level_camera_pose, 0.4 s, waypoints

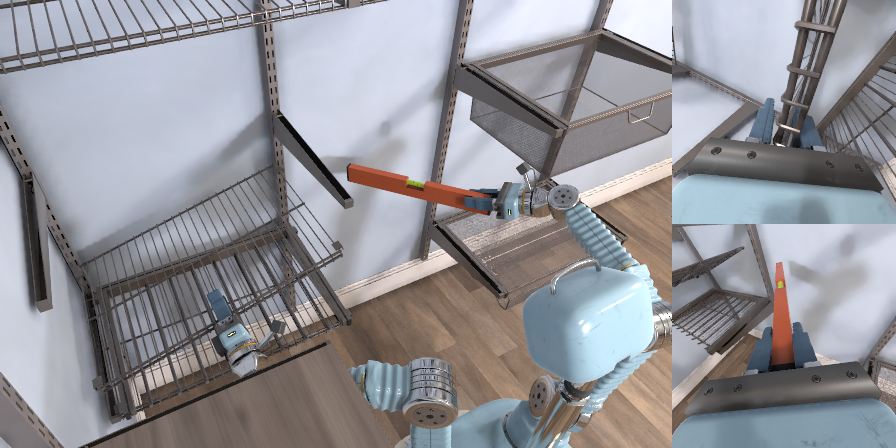R 353 854 1013, -85 30 44, 46 1 89, 26. L -253 868 691, -50 -20 84, 11 95 29, 29. Camera 1685, 0 68 73, 100 0 0
R588713503415530544546501589026 L437717423450480584511595529029

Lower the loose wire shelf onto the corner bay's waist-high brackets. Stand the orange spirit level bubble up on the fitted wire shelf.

R587706501414523546547500588000 L437716423451474583508594534001
